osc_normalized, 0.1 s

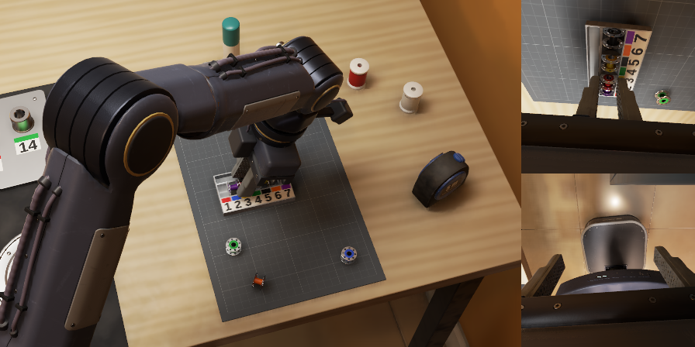R 377 19 215, 0 0 -100, 0 -100 0, 110. L 403 479 29, -32 3 -95, -10 -100 0, 20. Camera 207 -69 1042, 19 47 -86, 94 -35 2

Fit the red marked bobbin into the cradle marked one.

[0.000, 0.000, 0.000, 0.000, 0.000, 0.000, -1.00, 0.002, -0.003, 0.035, 0.000, 0.000, 0.000, 0.69]
